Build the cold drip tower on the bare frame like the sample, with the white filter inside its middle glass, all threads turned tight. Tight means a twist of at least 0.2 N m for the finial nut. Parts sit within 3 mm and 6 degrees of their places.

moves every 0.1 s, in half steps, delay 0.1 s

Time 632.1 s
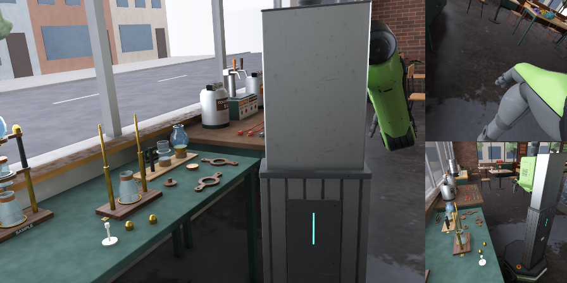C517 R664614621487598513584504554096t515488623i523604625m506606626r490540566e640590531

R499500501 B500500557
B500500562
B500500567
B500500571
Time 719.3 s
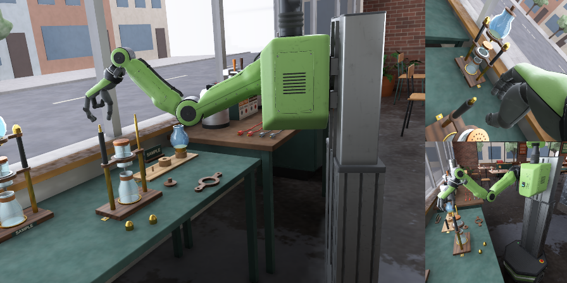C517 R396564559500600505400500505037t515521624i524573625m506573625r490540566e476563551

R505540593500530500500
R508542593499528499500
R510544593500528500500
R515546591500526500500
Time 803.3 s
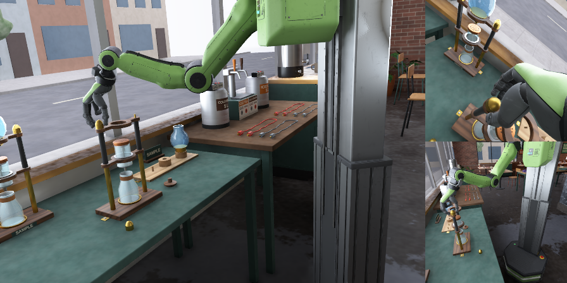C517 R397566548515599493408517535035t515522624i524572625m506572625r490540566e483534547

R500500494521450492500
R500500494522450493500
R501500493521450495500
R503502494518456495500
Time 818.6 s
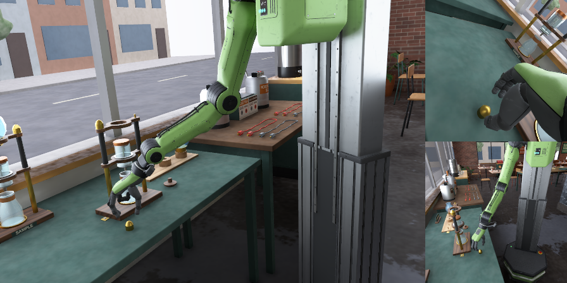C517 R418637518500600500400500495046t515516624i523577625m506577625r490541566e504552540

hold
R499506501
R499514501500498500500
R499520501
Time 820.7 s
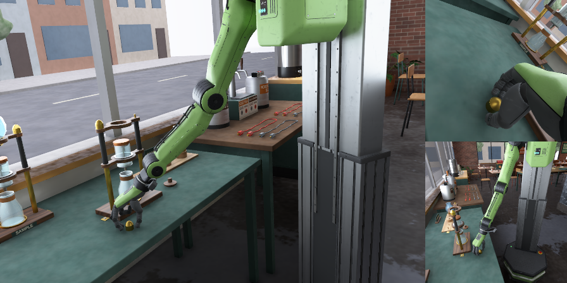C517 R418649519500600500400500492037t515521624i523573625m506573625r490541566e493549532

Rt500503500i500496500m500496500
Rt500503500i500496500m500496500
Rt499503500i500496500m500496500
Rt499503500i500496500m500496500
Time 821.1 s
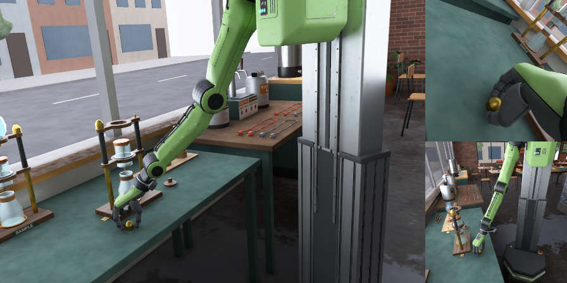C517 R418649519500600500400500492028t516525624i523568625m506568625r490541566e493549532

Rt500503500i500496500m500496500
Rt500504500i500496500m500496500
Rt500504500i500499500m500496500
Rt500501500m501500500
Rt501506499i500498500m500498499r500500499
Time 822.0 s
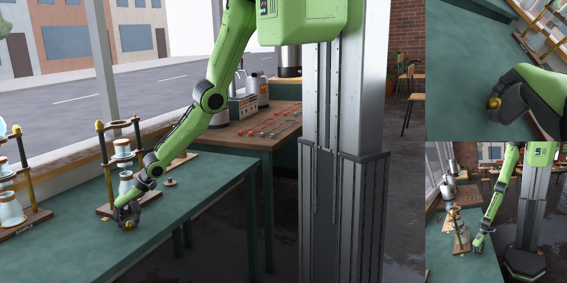C517 R418649519500600500400500492020t515529624i524564625m506563625r490541563e493549532

Ri499492498
Rr499500497
Ri499493498m499493498
R500498500r500501497
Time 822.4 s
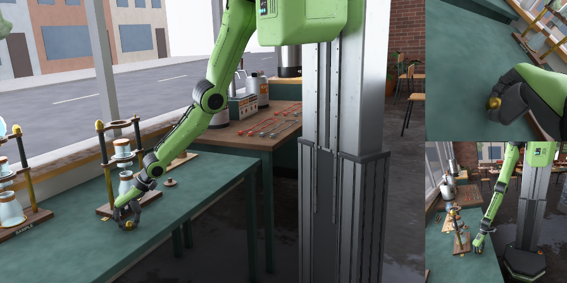C517 R418649519500600500400500492019t515529624i524563625m506563625r490541559e493549532

R500496500
R500492500
R500486500r500501498
R500482500
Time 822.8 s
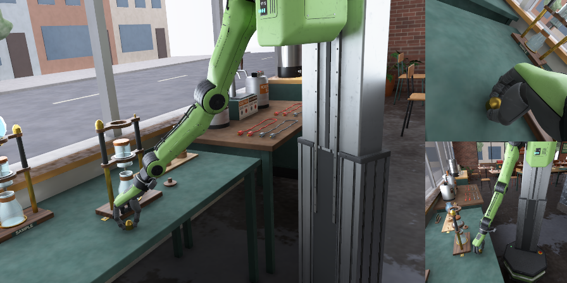C517 R418648519500600500400500492019t515529624i524563625m506563625r490542557e494549532

R500478500
R501474499500502500500
R500466494
R498458490
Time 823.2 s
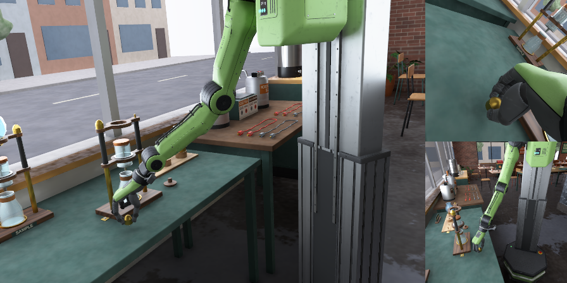C517 R418641518500600500400500493019t515529624i524563625m506563625r490543556e500551537

R498446482
R497434470500498500500
R495424461500496500500
R493418454500494500500
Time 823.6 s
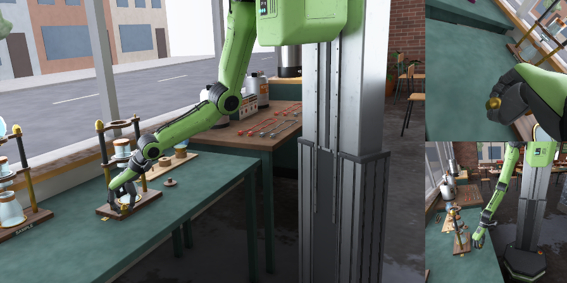C517 R417627513500600500400500492019t515529624i524563625m506563625r490543556e506552540

R492416449500492500500
R493416448500492500500
R493416448500492500500
R493414451500492500500
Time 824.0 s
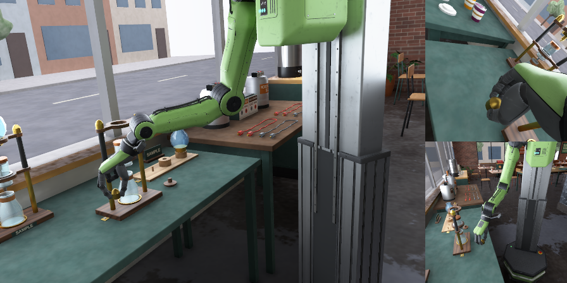C517 R416611503499600501401499487019t515529624i524563625m506563625r490543556e506553538

R495414452500492500500
R496416451500492500500
R495414452500492500500
R496414453501492499500
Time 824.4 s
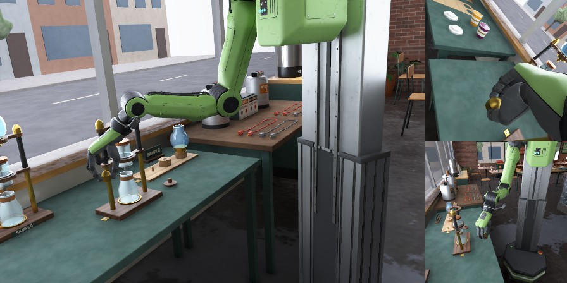C517 R414592493499600501402499481019t515529624i524563625m506563625r490543556e504553533

R496412453501490499500
R496414453500490500500
R498420458499490499500
R498428463499492499500
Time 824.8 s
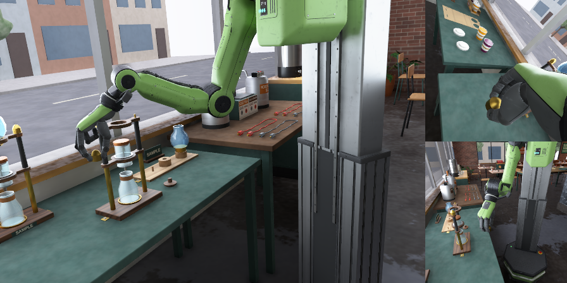C517 R413571482500600501404500473019t515529624i524563625m506563625r490543556e496550523

R498440469500492500500
R497452476500494500500
R499464483500496500500
R501476487500496500500
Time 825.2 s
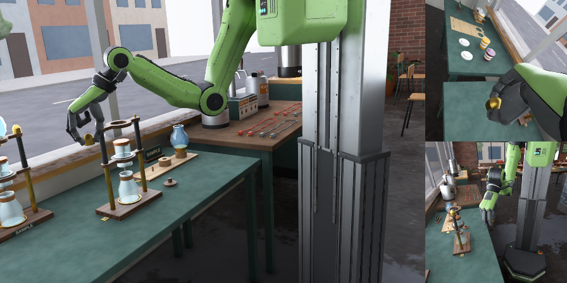C517 R413561477500600500405500469019t515529624i524563625m506563625r490543556e492548518

R501488493
hold
hold
hold
R500500500 B500500497
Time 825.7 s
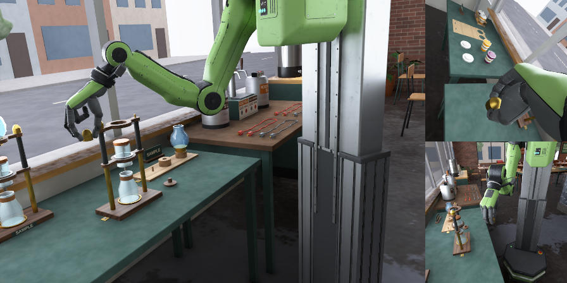C517 R413559476500600500406500467019t515529624i524563625m506563625r490543556e491547516

B500500489
B500500476
B500500464
R500500503 B500500453
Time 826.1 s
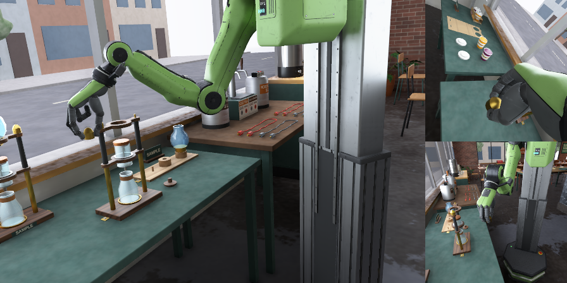C517 R412559483500600500404500472019t515529624i524563625m506563625r490543556e491547518

R500500503 B500500443
B500500436
R501498501500502500500 B500500430
R501498501 B500500426
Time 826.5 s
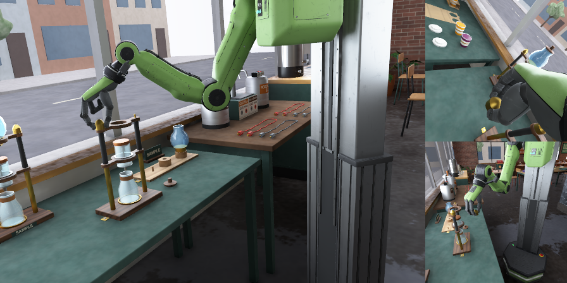C517 R412559511500600500401500490019t515529624i524563625m506563625r490543556e496547530

B500500424
B500500424
B500500427
B500500430
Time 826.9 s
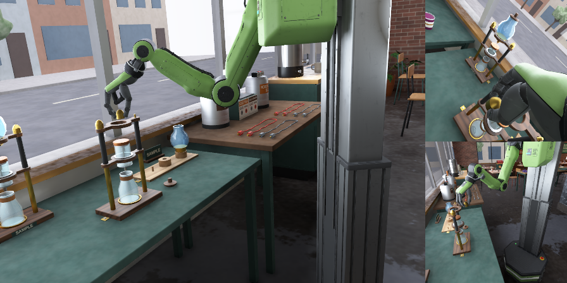C517 R419559545500600500401500513019t515529624i524563625m506563625r490543556e505547544

B500500437
B500500445
B500500455
B500500466
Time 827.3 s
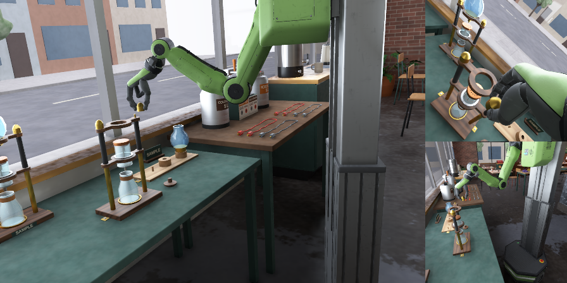C517 R432559572500600500405500533019t515529624i524563625m506563625r490543556e518547556

R499500499 B500500478
B500500490
R498498496
hold
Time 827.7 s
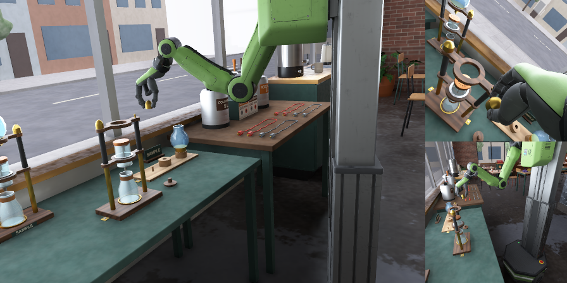C517 R435559578500600500407500537019t515529624i524563625m506563625r490543556e520547557

hold
R500500500500500500500t500513496m500493497r500501500
hold
hold
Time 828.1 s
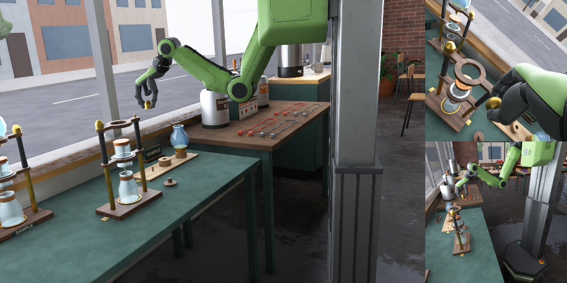C517 R435559577500600500407500536019t515529624i524563625m506563625r490543556e520547557

R492498503
R479498508
R468498514
R461498516500502500500
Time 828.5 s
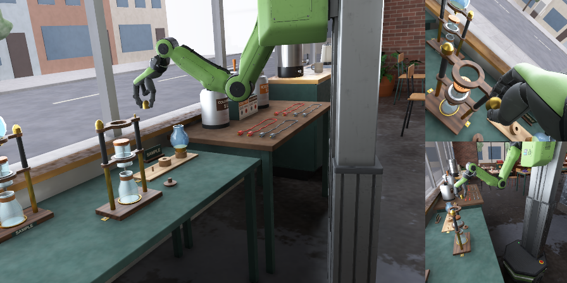C517 R432559578500600500407500536019t515529624i524563625m506563625r490543556e518546558

R454496518
R451496521
R460502518
R474510511
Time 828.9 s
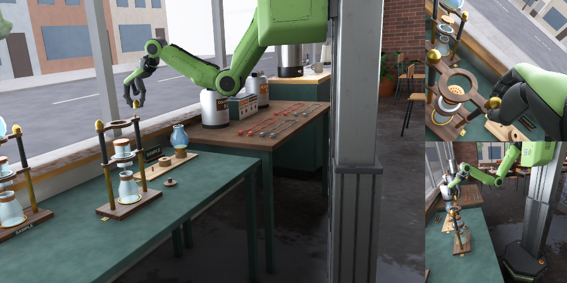C517 R421559583500600500407500537019t515529624i524563625m506563625r490543556e509540560

R488514505
R499516501
R501510501
hold
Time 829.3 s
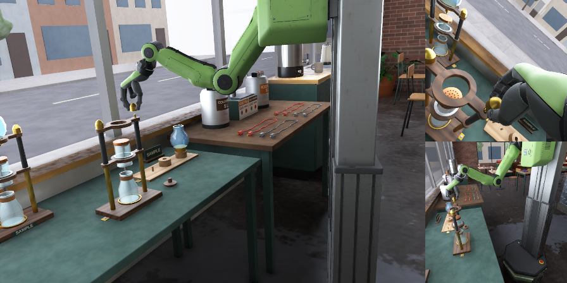C517 R420562584500600500407500537019t515529624i524563625m506563625r490543556e509540560

R500500500
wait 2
R501502499499502501500
R501504499497506503500
R501508501
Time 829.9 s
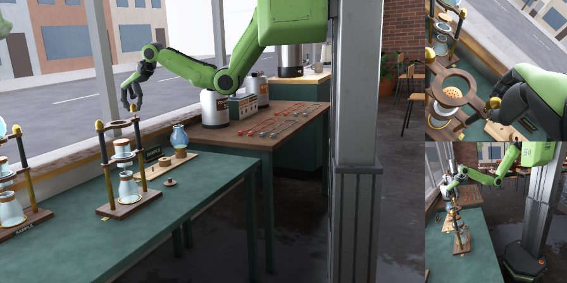C517 R420562584500600500407500538019t515529624i524563625m506563625r490543556e509540560

R500512503499502501500
R500514500
R500514500
R501512499
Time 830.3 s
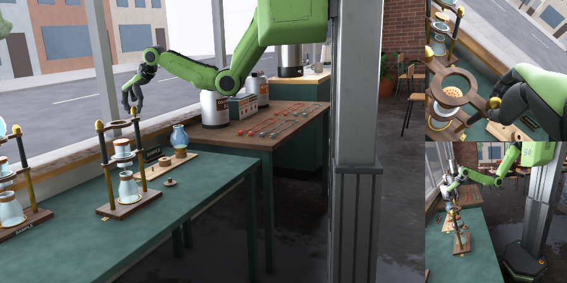C517 R420565584498600498408499540019t515529624i524563625m506563625r490543556e510541560

R501512499
R499508499
hold
R500502500t502514496
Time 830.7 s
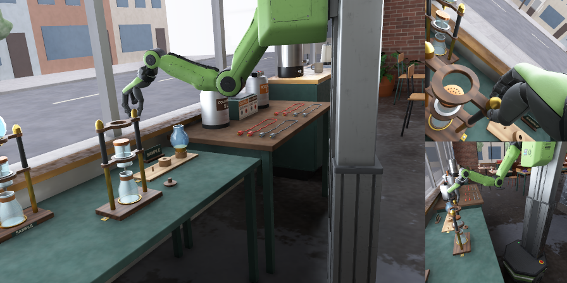C517 R420567584498600498408499540019t515528624i524563625m506562625r490543556e511541560

hold
Rt501511498i499495499m500495498
Rt500504499i500498499m500498499
Rt500499500i500501500m500501500
Rt500498500i500502500m500502500
Rt500497500i500503500m500503500
Rt500496500i500504500m500504500
Rt500495500i500506500m500507500r500498504
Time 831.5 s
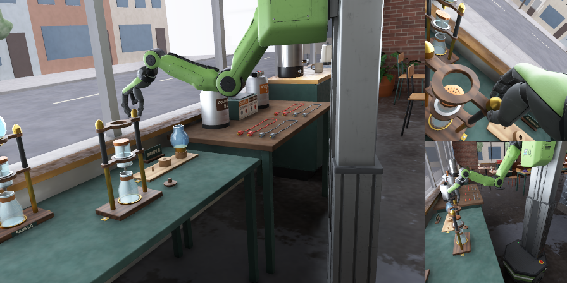C517 R420567584498600498408499540025t515525624i524566625m506565625r490543556e511542560

Rt500497500r500497506
Rr500498507
Rr500499506
Ri500501500
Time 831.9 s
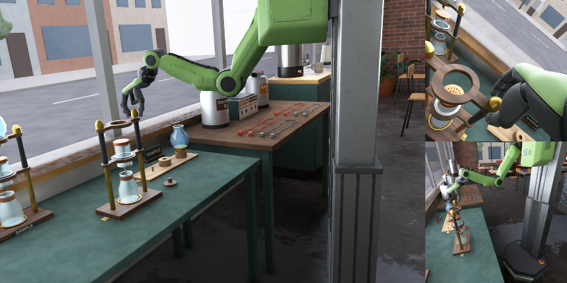C517 R420567584498600498408499540034t514522624i524571625m506571625r490541561e511542560

R499496499501494493500r500500503
R496492499503488484500
R494492497504480471500r500500501
R493494499502474462500
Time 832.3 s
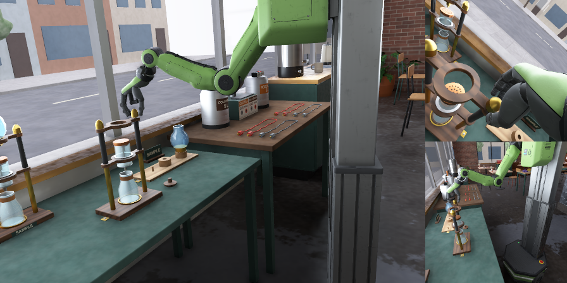C517 R420566584504600500407504536035t514522624i524572625m506572625r490540566e508540560

R491494498499472456500
R491494498496470453500
R491496498495468458500
R493498499494470462500
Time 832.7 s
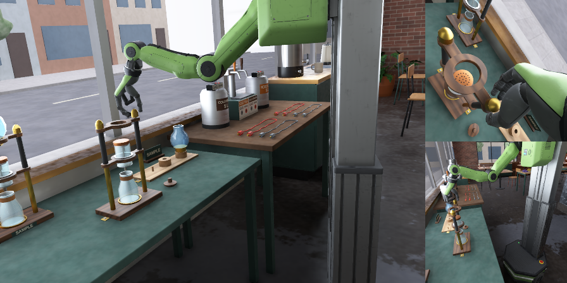C517 R419565584535593503407534516035t514522624i524572625m506572625r490540566e494526562

R496500499494474471500
R497502497496480480500
R500504497498488490500
Rt501503500i500497500m500497500
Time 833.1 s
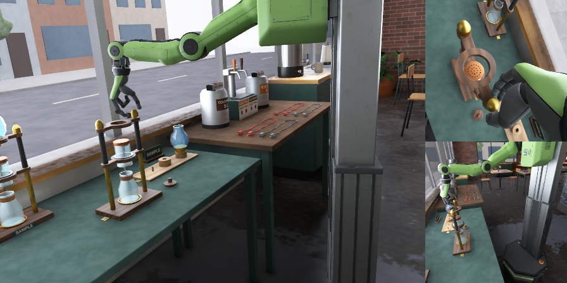C517 R419565583555583509417556495035t514522624i524572625m506572625r490540566e482507564

R500502500t501505500i500496500m500496500
R500502500500502500500i500496500m500496500
Rt500504500i500496500m500496500
Rt500503500i500496500m500501500
